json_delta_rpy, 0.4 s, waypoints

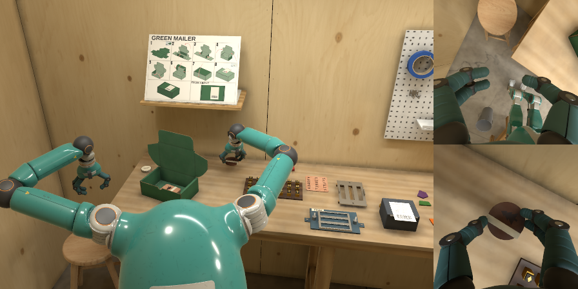R 727 -266 887, 48 4 -88, 21 -97 7, 58, tips 0 -39 145, 12 32 147, -12 39 147. L 436 340 960, 19 4 -98, 25 -97 1, 51, tips 0 35 132, 12 -33 132, -12 -33 132. Base. Camera -920 -23 1863, 88 -9 -47, -11 -99 -2

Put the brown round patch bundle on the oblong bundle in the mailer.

{"right": {"position": {"x": -157.7, "y": 25.8, "z": 39.6}, "rotation": {"roll": 0.4, "pitch": 0.5, "yaw": -11.7}, "grip": 0.35, "thumb": {"thumb_x": 0.0, "thumb_y": 13.7, "thumb_z": -1.9}, "index": {"index_x": 0.0, "index_y": -8.7, "index_z": -1.5}, "middle": {"middle_x": 0.0, "middle_y": -14.7, "middle_z": -2.1}}, "left": {"position": {"x": 0.2, "y": 0.0, "z": -0.1}, "thumb": {"thumb_x": 0.0, "thumb_y": -0.2, "thumb_z": -0.1}, "index": {"index_x": 0.0, "index_y": -0.3, "index_z": 0.1}, "middle": {"middle_x": 0.0, "middle_y": 0.1, "middle_z": 0.1}}, "base": {"forward": 0.0, "left": 0.1, "turn_left": 0.0}}
